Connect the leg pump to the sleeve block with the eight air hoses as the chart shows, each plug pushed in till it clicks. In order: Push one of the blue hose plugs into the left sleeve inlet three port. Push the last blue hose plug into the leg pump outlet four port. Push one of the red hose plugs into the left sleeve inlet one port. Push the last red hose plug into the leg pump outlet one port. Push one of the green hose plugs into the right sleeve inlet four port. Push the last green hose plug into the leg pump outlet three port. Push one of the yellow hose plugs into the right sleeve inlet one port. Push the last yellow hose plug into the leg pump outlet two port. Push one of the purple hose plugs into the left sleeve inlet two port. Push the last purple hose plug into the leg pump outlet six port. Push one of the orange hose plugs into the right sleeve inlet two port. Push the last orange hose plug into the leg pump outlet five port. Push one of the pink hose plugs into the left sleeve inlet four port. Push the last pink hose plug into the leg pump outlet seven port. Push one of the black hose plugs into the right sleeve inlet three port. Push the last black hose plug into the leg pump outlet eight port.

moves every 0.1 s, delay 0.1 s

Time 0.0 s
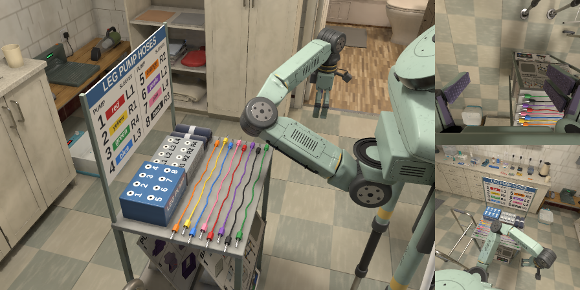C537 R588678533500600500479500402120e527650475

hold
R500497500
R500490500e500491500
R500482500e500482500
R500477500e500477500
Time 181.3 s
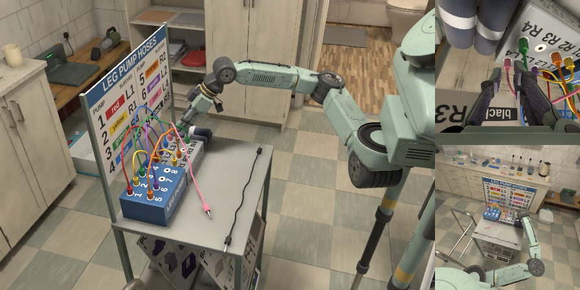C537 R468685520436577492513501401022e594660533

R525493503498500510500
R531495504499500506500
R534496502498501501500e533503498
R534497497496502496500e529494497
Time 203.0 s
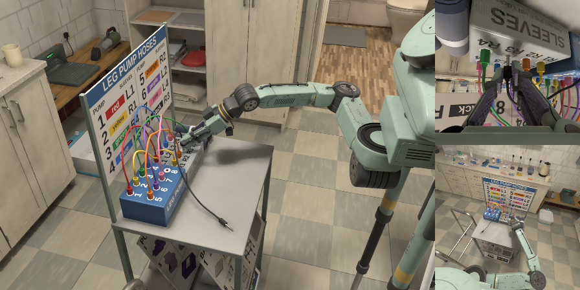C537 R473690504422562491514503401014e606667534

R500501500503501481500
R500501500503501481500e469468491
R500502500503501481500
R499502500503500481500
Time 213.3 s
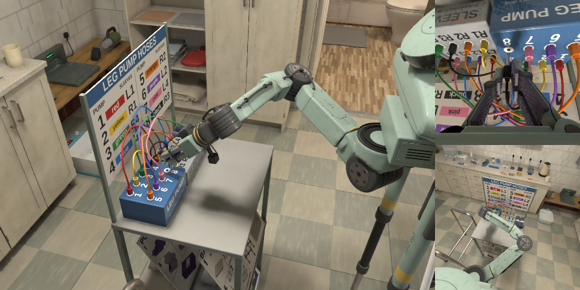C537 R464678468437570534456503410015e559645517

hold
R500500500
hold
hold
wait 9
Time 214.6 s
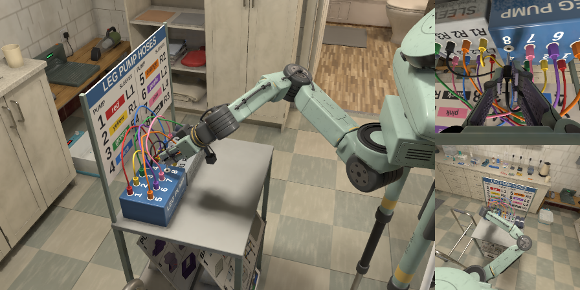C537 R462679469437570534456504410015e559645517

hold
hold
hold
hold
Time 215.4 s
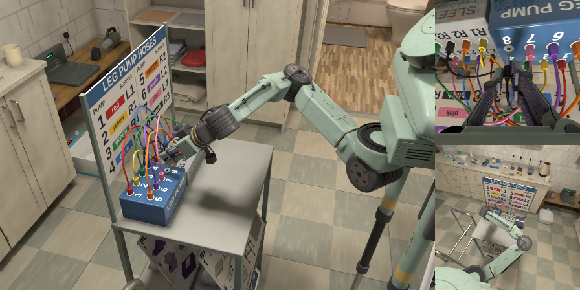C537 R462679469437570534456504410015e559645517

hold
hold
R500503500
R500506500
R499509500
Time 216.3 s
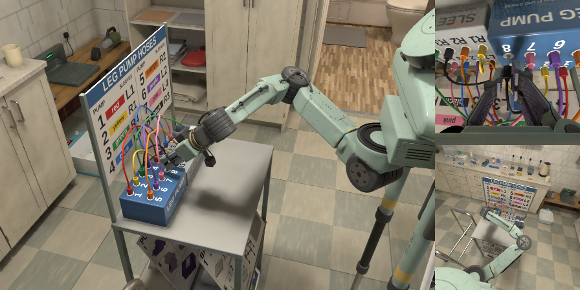C537 R462683469441574532456504410014e558647517

R499501500492500484500
R499502500492500483500
R499504500492501483500
R500507500494501486500
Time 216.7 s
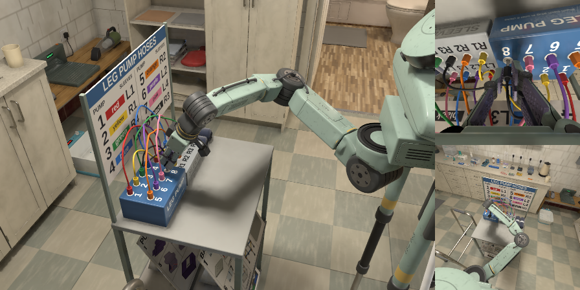C537 R461683469461589523456504410014e553647513

R500511501496501491500
R500516501497500495500e496505499
R500517500
R499520500
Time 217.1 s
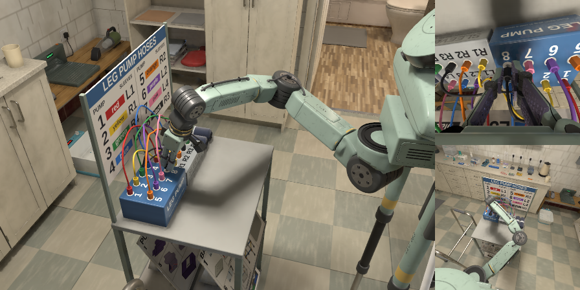C537 R462685469470594518456503410014e549648511

R499519501
R499512501
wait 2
R499507501
R499502500500500498510
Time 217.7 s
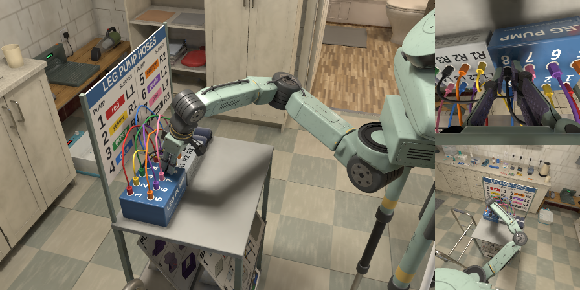C537 R462687469470594518456503410014e549649512

R499501500500500498508
hold
hold
R501499500
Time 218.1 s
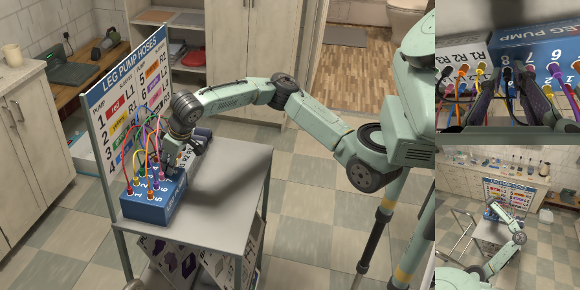C537 R461688469472594518456504410022e549649511

R503498499
R506495497
R512490494
R519487492500500500540e508490503
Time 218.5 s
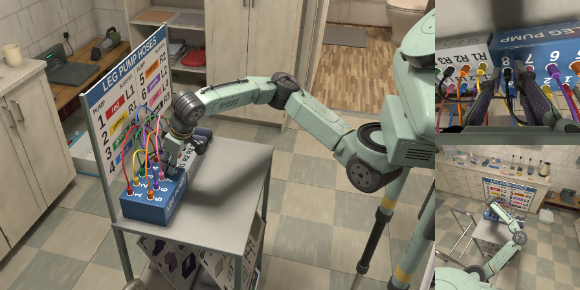C537 R463687468472594518456504410022e549649511

R527485489500500500540e512488505
R534483486500500500540e513489506
R539482486500500499540e514489506
R541482486500501499540e515489506
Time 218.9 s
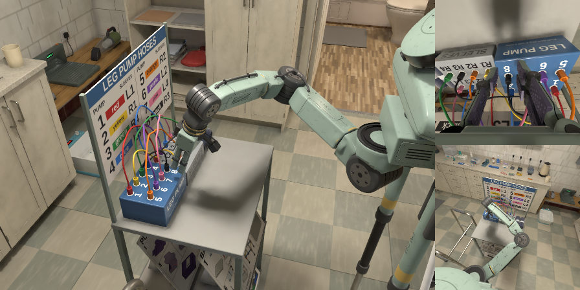C537 R474680463471594518456504410037e554644513

R543482488499501499534e517489506
R544482489e517489506
R545481490500500499500e517489506
R543481490e516488504
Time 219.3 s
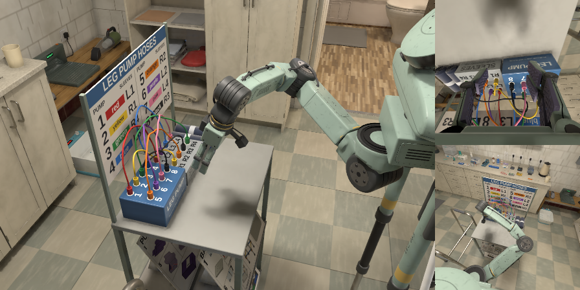C537 R492672458472594518455504411072e562640516

R540483491
R533486493
R523490496
R515493497
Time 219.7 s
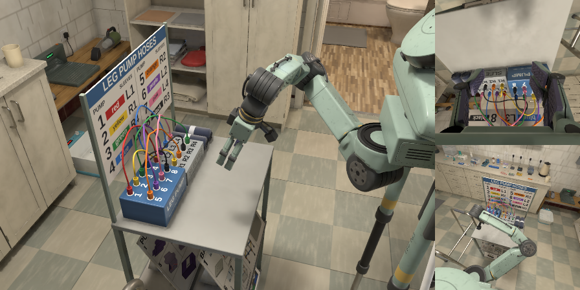C537 R509665454471594518456504411080e568635518

R507497498
hold
hold
R500500500
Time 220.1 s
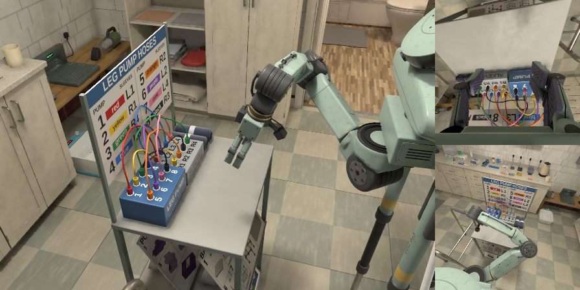C537 R513663453472594518455504411080e569634518

hold
hold
hold
hold
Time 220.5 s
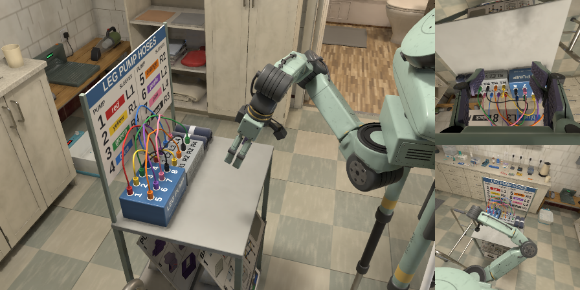C537 R513663453472594518455504411080e569634518

hold
hold
hold
hold
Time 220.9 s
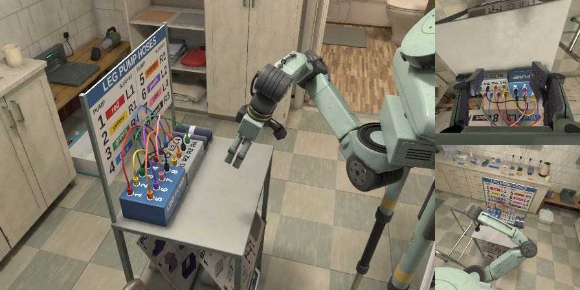C537 R513663453472594518455504411080e569634518

done
